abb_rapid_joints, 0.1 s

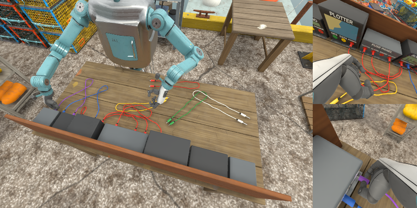R joints 55 34 -44 65 44 -80 117, 615 -324 856, 30 54 -79, 0 -83 -56, 1, tips 18 35 106, 19 57 107, 7 45 63. L joints 15 55 -2 115 74 -75 79, 454 280 982, -1 -82 -57, -74 -38 56, 14, tips 17 -26 107, 17 -67 108, 7 -43 74. Torso joints 328. Base. Camera 868 460 1672, -49 -16 -86, -26 96 -3
T_ROB_R: MoveAbsJ [55.3,34.4,-43.5,64.9,44.5,-80.2,116.7], vmax, fine, tool0;
T_ROB_R: g_MoveTo 1.1;
T_ROB_R: Set_thumb [17.5,34.6,105.8];
T_ROB_R: Set_index [18.6,56.6,107.3];
T_ROB_R: Set_middle [6.6,44.9,62.6];
T_ROB_L: MoveAbsJ [14.6,54.9,-2.0,114.6,73.9,-74.7,78.5], vmax, fine, tool0;
T_ROB_L: g_MoveTo 14.3;
T_ROB_L: Set_thumb [17.0,-26.0,106.7];
T_ROB_L: Set_index [17.4,-67.4,107.8];
T_ROB_L: Set_middle [6.5,-43.2,74.1];
Set_torso [328.3];
Set_base [0.0,0.0,0.0];

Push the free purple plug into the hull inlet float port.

T_ROB_R: MoveAbsJ [55.9,33.8,-43.5,63.9,44.3,-79.8,116.3], vmax, fine, tool0;
T_ROB_R: g_MoveTo 0.0;
T_ROB_R: Set_thumb [21.5,57.0,92.3];
T_ROB_R: Set_index [23.6,36.1,91.8];
T_ROB_R: Set_middle [6.6,44.9,62.7];
T_ROB_L: MoveAbsJ [14.8,54.8,-2.1,114.5,73.9,-74.7,78.5], vmax, fine, tool0;
T_ROB_L: g_MoveTo 14.5;
T_ROB_L: Set_thumb [17.1,-26.0,106.8];
T_ROB_L: Set_middle [6.5,-43.2,74.2];
Set_base [0.1,0.2,0.0];
